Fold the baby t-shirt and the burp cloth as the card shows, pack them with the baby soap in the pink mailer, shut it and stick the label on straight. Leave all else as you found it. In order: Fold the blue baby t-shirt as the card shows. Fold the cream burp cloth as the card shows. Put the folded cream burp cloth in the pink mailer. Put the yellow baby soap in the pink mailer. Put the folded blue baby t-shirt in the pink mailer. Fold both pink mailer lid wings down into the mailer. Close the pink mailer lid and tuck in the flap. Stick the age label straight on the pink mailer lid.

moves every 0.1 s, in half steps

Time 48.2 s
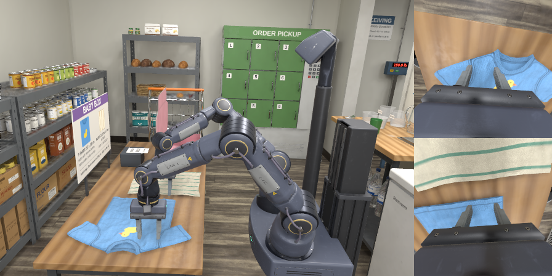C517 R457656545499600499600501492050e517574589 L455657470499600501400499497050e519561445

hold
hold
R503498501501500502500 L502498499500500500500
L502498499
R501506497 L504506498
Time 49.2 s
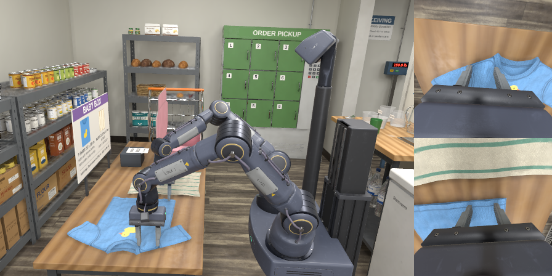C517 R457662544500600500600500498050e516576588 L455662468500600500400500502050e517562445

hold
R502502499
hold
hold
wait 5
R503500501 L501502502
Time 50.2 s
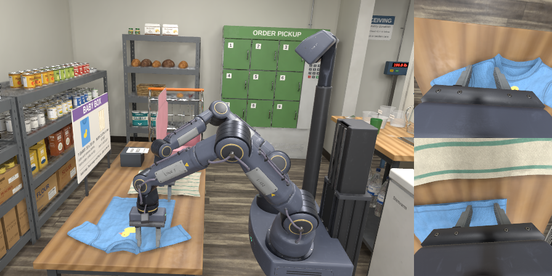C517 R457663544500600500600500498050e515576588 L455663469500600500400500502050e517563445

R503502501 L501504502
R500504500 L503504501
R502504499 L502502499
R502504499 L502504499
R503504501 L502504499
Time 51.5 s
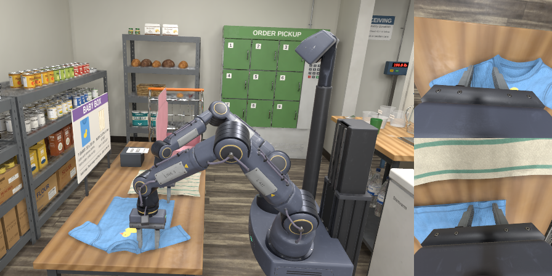C517 R457665544500600500600500498044e515577588 L455665469500600500400500502043e516563445

hold
R500500500500500500490 L502500499500500500496
hold
R503502501 L500500500
hold
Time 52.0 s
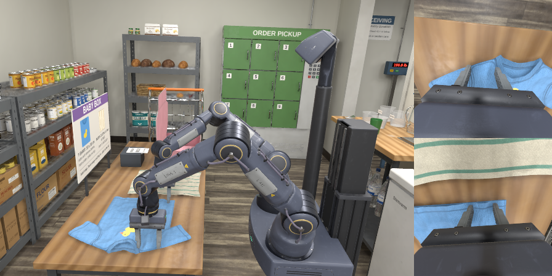C517 R457665544500600500600500498041e515577588 L455665469500600500400500502052e516563445

R503502501500500500494
hold
hold
hold
R500500500500500500495 L503500501500500500494
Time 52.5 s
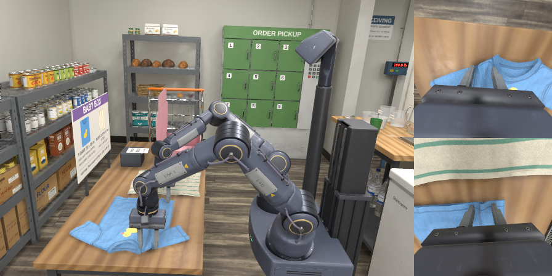C517 R457665544500600500600500498039e515577588 L455665469500600500400500502039e516563445

hold
R503502501
hold
hold
R503502501500500500495 L502500499500500500496
hold
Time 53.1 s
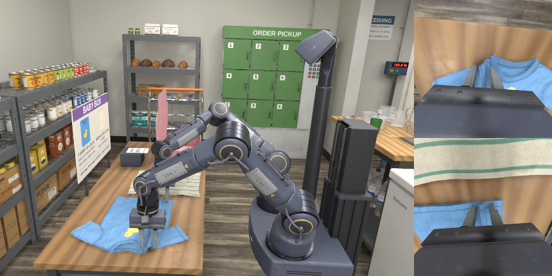C517 R457665544500600500600500498029e515577588 L455665469500600500400500502029e516563445

hold
hold
R501502502500500500495 L502500499500500500494
hold
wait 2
R503502501500500500495 L503500501499500498495
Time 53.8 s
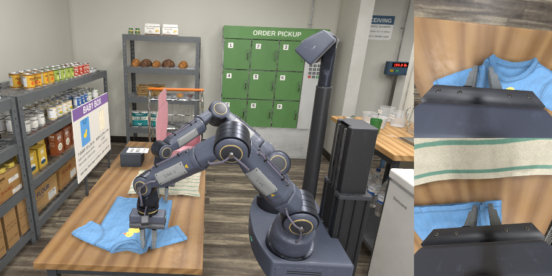C517 R457665544500600500600500498019e515577588 L455665469500600500400500502019e516563445

hold
L503500501500500500500
hold
hold
R503502501500500500494 L500500500500500500495
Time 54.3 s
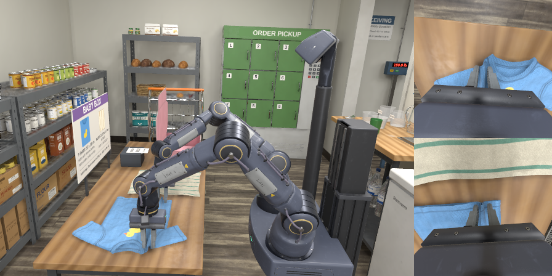C517 R457665544500600500600500498014e515577588 L455665469500600500400500502014e516563445

hold
hold
hold
R500502500500500500496 L502500499500500500496
hold
R503502501
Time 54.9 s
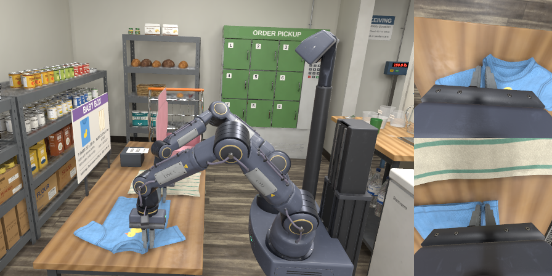C517 R457665544500600500600500498009e515577588 L455665469500600500400500503009e516563445

R503502501500500500497 L503500501500500500497
hold
hold
hold
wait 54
R504482500 L502482499
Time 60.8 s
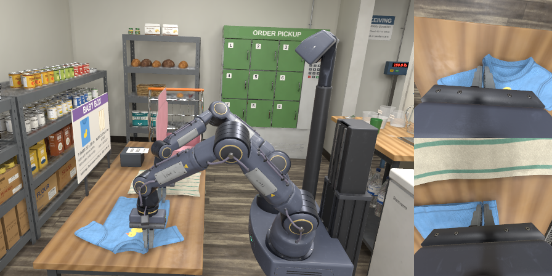C517 R457664544500600500600500498005e515577588 L455665469500600500400500503005e516563445

R504464500 L504464500
R506454499e509488505 L506454499
R506454499 L506452499
R510448502501500502500 L509446500499500503500
R513442500502500504500 L513442500500500504500
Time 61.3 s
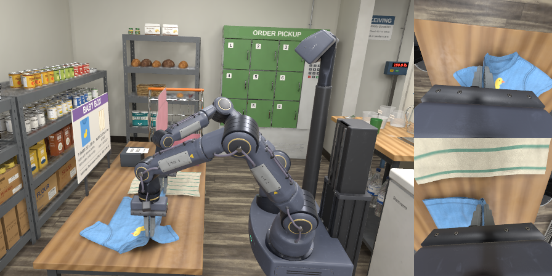C517 R458652544499600500600501498005e519572589 L456652469499600500400499503004e522559444

R515436499500500504500 L515438499500500504500
R517438498500500504500 L517438498500500504500
R515440499500500504500 L515440499500500504500
R517438498500500504500 L515440499500500504500
R520444499500500504500 L520444499500500504500
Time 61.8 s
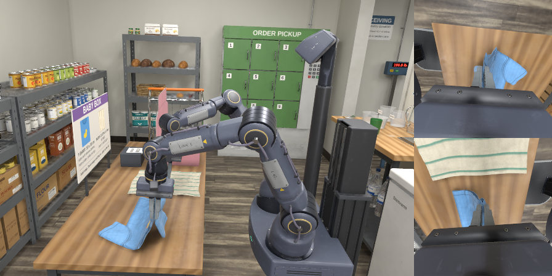C517 R462635544494600500600506498005e527564590 L460635468494600500400494502004e532552442

R526450498500500504500 L526450498500500504500
R528452497500500504500 L529452499500500504500
R529454499502500504500 L529452499500500504500
R527454500502500504500 L528454497500500504500
R528454497500500504500 L528454497
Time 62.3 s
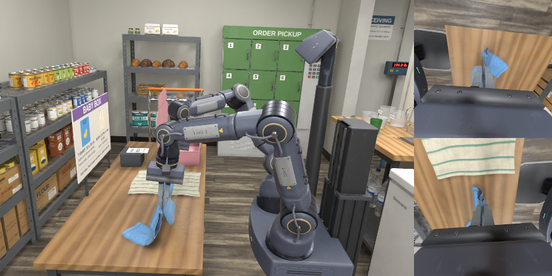C517 R469622543490600501600510498005e536557590 L467622468490600500401490502004e543547439

R528454497500500504500 L529454499502500504500
R529452499500500504500 L529454499500500504500
R529452499500500504500 L528452497500500504500
R530454498500500504500 L528452497500500504500
R535454498500500504500e534488506 L535454498500500504500
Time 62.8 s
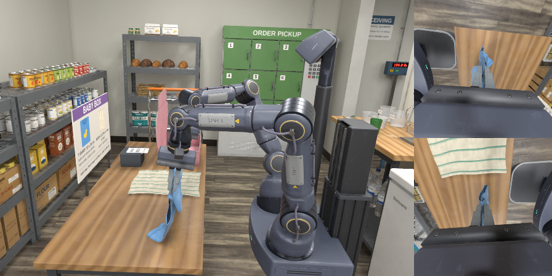C517 R477610543486599500599514498005e546552591 L475610467486599501401486502004e554545437

R539456498500500504500 L541456497500500504500
R542456499500500504500 L543456497500500504500
R543456497501500506500 L543456497500500504500
R543456497 L544456498500500504500
R543456497502500504500 L544456498500500504500
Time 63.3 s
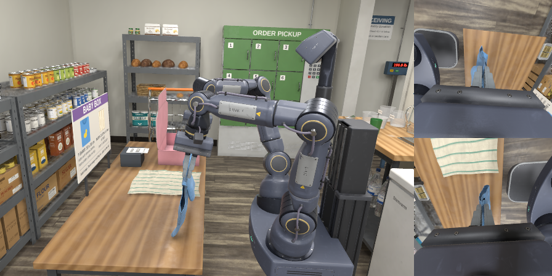C517 R488598542482598501598518498005e558548591 L486598467481598501402481502004e567544433

R543456497500502504500 L543456497502500504500
R541460497500502504500 L539460498502500504500
R527474500 L526474498
R509492500
L500500500
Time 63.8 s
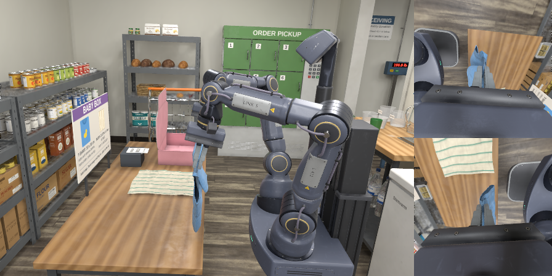C517 R495591542479598501598521497005e566546591 L493591466479598502402479502004e574545431

hold
hold
R504498500 L504498500 B501500500
R509498500 L509498500 B503500500
R513498500 L513498500 B505500500
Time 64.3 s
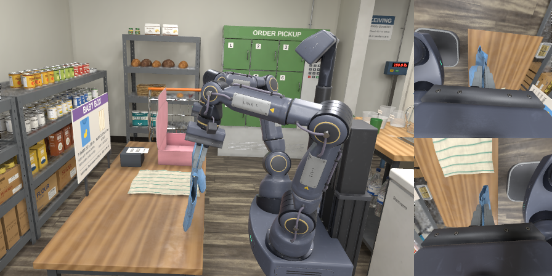C517 R495591542479598501598521497005e566546591 L493591466480598502402480502004e574545431

R516500501 L517500498 B507500500
R521500498 L521500498 B510500500
R524500499 L524498499 B512500500
R528498497 L526498498 B513500500
R530498498 L529498499 B514500500
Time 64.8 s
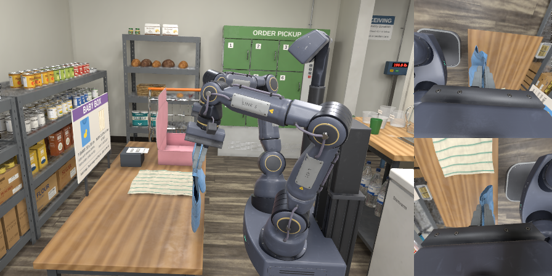C517 R495591542479598501598521497005e566545591 L493591466480598502402479502004e573545430

R532498497 L532498497 B515500500
R530500498 L532500497 B516500500
R530500498 L532498497 B515500500
R530498498 L530498498 B515500500
R529498499 L529500499 B514500500
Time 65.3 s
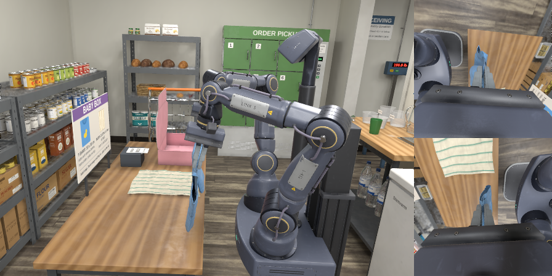C517 R494591542479598501598521497005e566544591 L492591466479598502402479502004e572547428

R527498500 L526500498 B513500500
R522500500 L523498497 B511500500
R520500499 L520498499 B509500500
R515498499 L515500499 B506500500
R511498499 L511500499 B504500500
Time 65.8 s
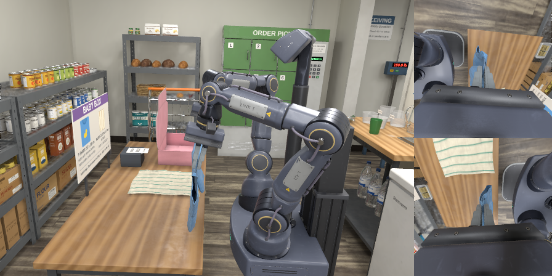C517 R494591542479598501598521497005e566544591 L492592466480598502402480502004e571549427

L507498501
hold
hold
hold
hold
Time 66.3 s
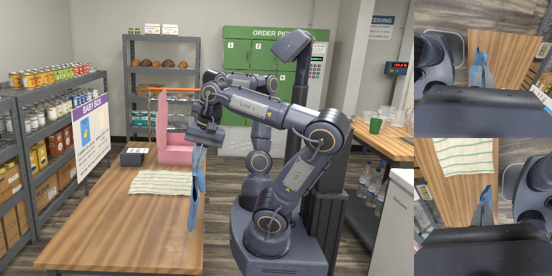C517 R494591542479598501598521497005e566544591 L493591466480598502402480502004e571549427

R501514502 L501514497
R499528503 L498528496
R490532503501500497500 L490532498499500498500
R480532501500500496500 L479532499498500496500
R477532503499500494500 L474532502499500494500
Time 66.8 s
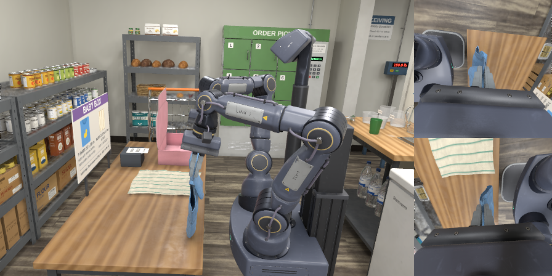C517 R492598542481598501598519497005e563544591 L490598466481598501402481502004e569548428

R477530503499500494500 L474530502499500494500
R477530503500500496500 L476528501500500496500
R475530503500500496500 L478528500500500496500
R472530503500500496500 L474530502499500494500
R472528503500500496500 L470530503499500494500
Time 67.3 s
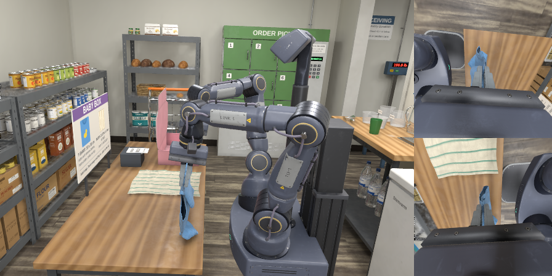C517 R484608543487599501599513498005e552545592 L482608467488599501401488502004e560546431

R470530503499500494500 L470530503500500496500
R471530501499500494500 L472530503500500496500
R470530502500500496500 L471530501500500496500
R470530503500500496500 L471530501500500496500
R472530503500500496500 L471530501500500496500
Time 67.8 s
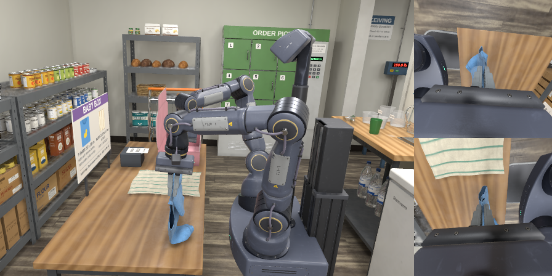C517 R475616543493600501600507497005e540547593 L473616467493600501400493503004e549544434

R472530503500500496500 L470530503500500496500
R472530503500500496500 L472530503499500494500
R470530502500500496500 L471530501
R470530502500500496500 L470530502498500496500
R472530503500500496500 L472530503499500494500
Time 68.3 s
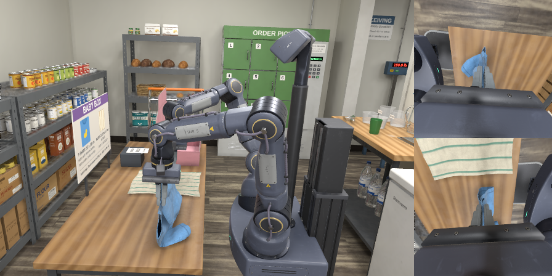C517 R467625543498600500600502497005e528551593 L465625468498600500400498503004e536545437

R472530503499500494500 L472530503499500494500
R470530503 L470530502500500496500
R470530503500500496500 L470530502500500496500
R472530503499500494500 L472530503500500496500
R471530501499500494500 L472530503500500496500
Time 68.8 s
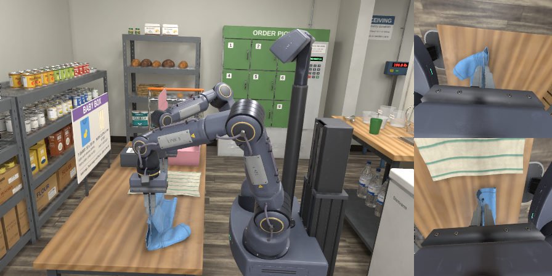C517 R459633544503600500600497498005e517557592 L457633468503600500400503503004e524547440

R470530503500500496500 L471530501500500496500
R472530503500500496500 L471530501499500494500
R474528502499500494500 L472528503499500494500
R474526502501500493500 L474526502499500494500
R472528503501500493500 L474528502498500492500
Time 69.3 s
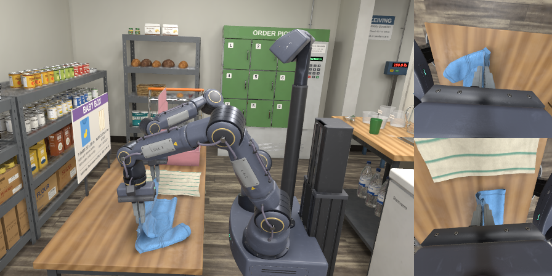C517 R451641545509600500600491498005e507564590 L449641469509600500400509503004e512553443

R474526502499500494500 L474528502498500492500
R474528502499500494500 L474528502499500494500
R474528502499500494500 L476526501499500494500
R474528502501500493500 L474526502501500493500
R474528502500500491500 L472528503501500493500
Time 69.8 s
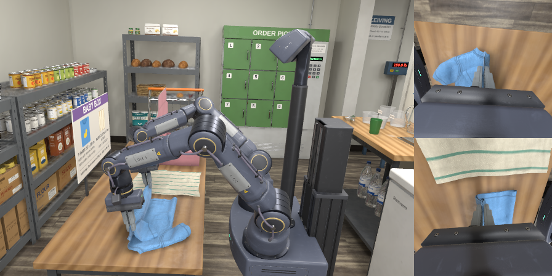C517 R442650545517599499599483498005e497572587 L440650469517599499402517503004e500560446

R474526502498500492500 L474528502499500494500
R475526503499500494500e466542490 L474528502499500494500
R475526503501500493500 L474526502498500492500
R472522503500500491500 L472522503500500491500
R472516503500500491500 L474516502500500491500
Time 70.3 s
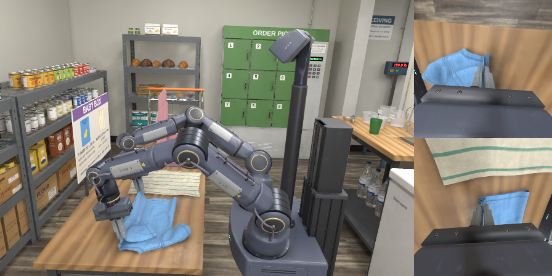C517 R434657545525597499597475498005e489583583 L432657469525597499403525502004e489570450

R474516502500500491500 L474514502499500489500
R474514502499500489500 L474514502499500489500
R472514503499500489500 L472516503498500492500
R474514502500500491500 L474514502498500492500
R487508500500500496500 L487506500499500494500
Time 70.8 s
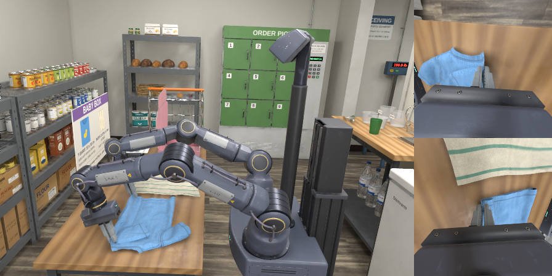C517 R427661546534594498594466498005e481595574 L425661470534594498406534502004e480583455

R498502501 L497502499
hold
hold
R496500502501500502505 L496500500499500503506
R492500502500500504515 L491500500501500506516
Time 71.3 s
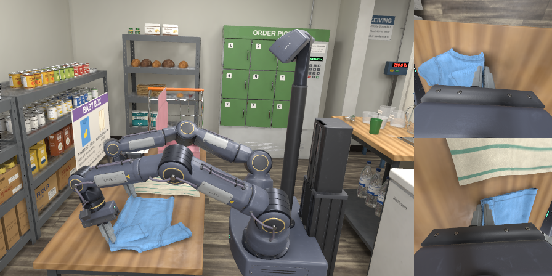C517 R426661546533594498594467498005e480596573 L424661470533594498406533502004e479584455

R489502501499500507500 L491500500501500506500
R491502500500500509515 L491500500501500506526
R491502500502500508500 L490502503500500509500
R490500503501500506510 L490502503500500509510
R491500500501500506500 L490500503501500506500
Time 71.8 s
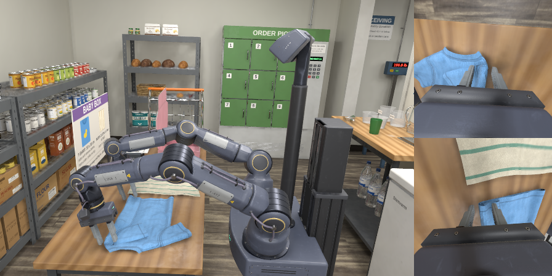C517 R423662546527596498596473498040e481596574 L421662470526596498404526502040e479583455

R489500501500500509500 L489500501501500506500
R487496500501500511500 L485496501501500511500
R483490502502500513500 L483490502500500513500
R480488501500500513500 L481488503500500513500
R481484503500500513500 L480484501503500514500
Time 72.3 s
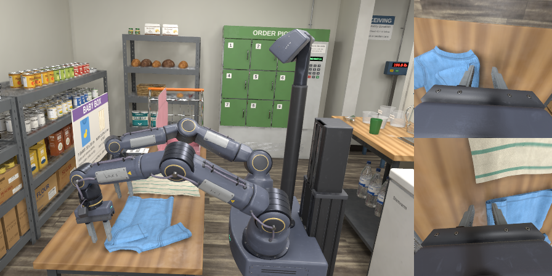C517 R418660546516599499599484498040e481594574 L416660471516599499401516502040e480582455

R494470501500500513500 L491468500503500514500
R506452499502500513500 L506452499500500513500
R513442500502500513500 L513444500499500512500
R520444499501500511500 L519444502501500511500
R546448497500500509500 L543448506502500508500
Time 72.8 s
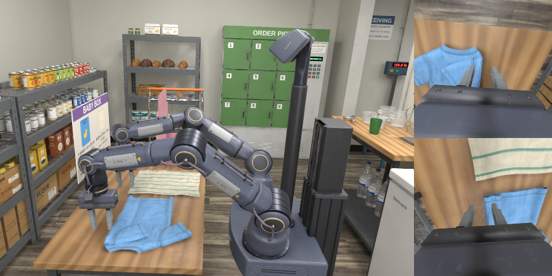C517 R420648546505600500600495497040e487582578 L418648471505600500400505502040e488571452

R575452494 L572450509501500506500
R593450494500500504500e564434544 L587450513500500504500
R593454494500500504500 L587454513500500504500
R589456494500500504500 L584456512
R586456493499500503500 L579456510501500502500
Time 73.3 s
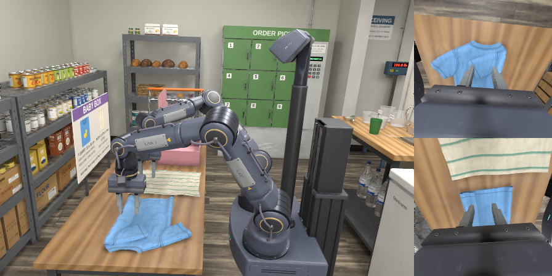C517 R442636545500600500600500498040e506564588 L438636474501600500400501502040e508554447

R555472498 L550472506501500502500
R520490499500500500500
hold
hold
hold
hold
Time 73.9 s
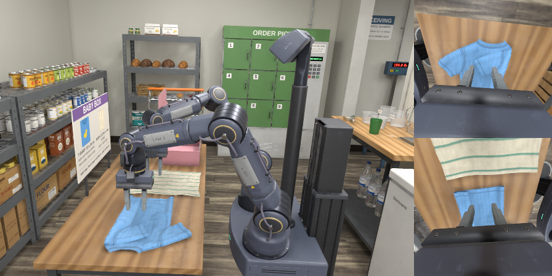C517 R449633544500600500600500498040e511560590 L444633474500600500400500502040e514551445

hold
R502498499
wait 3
R513516500500500500497 L534516510
R525534501 L564534517500500500497
R532542502 L578540522
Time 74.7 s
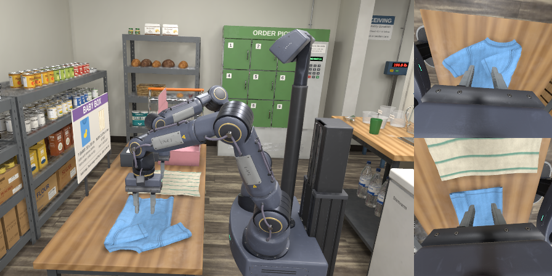C517 R452638544500600500600500498037e512560590 L453638477500600500400500502040e517550445

R531542500500498500496 L575542521500498500500
R530542498 L572542520
R529542499 L572542520
R530542501 L575542521
R530540501500500500496 L575540521
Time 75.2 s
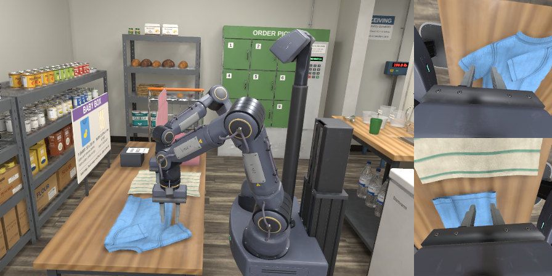C517 R460650544500600500600500498030e513560592 L473650483500600500400500502037e524547444

R531540500 L573540522500498500500
R529540499500498500500 L568540520
R518536500 L543534510500500500497
R507530501 L517530503
R502528499 L503528501
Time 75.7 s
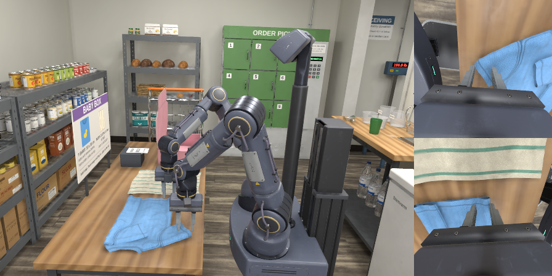C517 R464660545500600500600500499030e512561592 L484660486500600500400500501035e524546446

R502526499 L500526500
R502518499e487512506 L502518499
R502508499 L502510499
R500504500 L502506499
R502506499 L502506499
